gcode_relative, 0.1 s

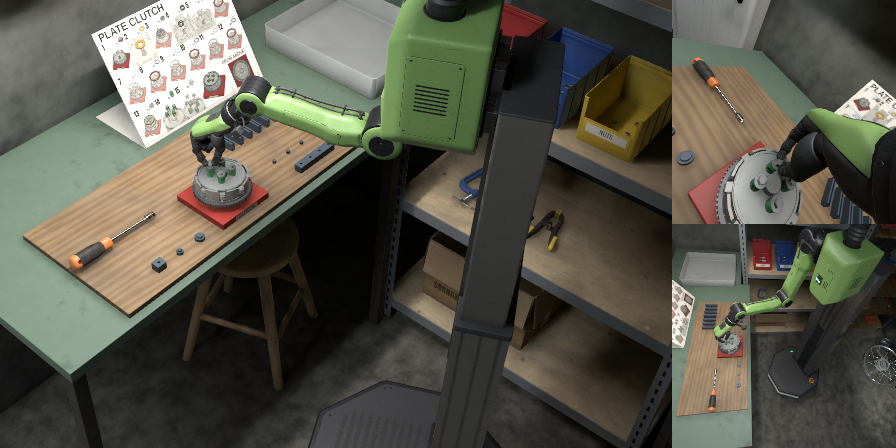R 543 -183 977, 0 0 -100, 100 -9 0, 0, tips 9 38 124, 19 56 125, 7 45 77, -10 41 68. Base. Camera -66 1321 2317, 15 -71 -69, -97 -24 4

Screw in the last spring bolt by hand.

M100 (thumb) 1.8 0.1 -0.5
M100 (index) -1.0 0.0 -0.2
